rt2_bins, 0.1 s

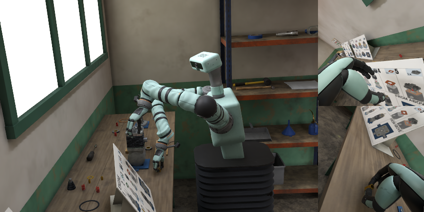R 378 132 11, 0 0 -100, 52 85 0, 1, tips 14 29 90, 16 47 91, 6 37 54. L 449 401 330, 9 2 -100, -49 -87 -6, 44, tips 13 -10 105, 18 -67 105, 4 -68 105. Base. Camera 225 1893 886, 7 -96 -28, -100 -5 -7

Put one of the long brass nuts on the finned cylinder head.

0 125 125 138 128 128 128 255 128 128 128 128 128 128 128 128 128 128 128 128 128 128 128 114 128 128 128 128 128 128 128 128 128 128 128 128
